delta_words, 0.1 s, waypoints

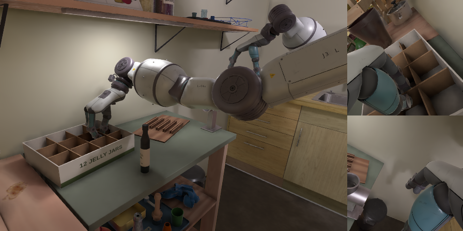R 325 135 1008, 0 100 0, -66 0 75, 119, tips 21 -14 152, 30 130 154, 6 130 155. L -252 346 726, -4 100 -6, 59 8 81, 0, tips 21 -48 153, 30 -67 154, 5 -67 154. Base. Camera 408, 2 34 94, 100 -5 0

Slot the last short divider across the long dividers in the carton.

R right 0 L down 6 open 1t500497499i500502500m500502500 B500500500
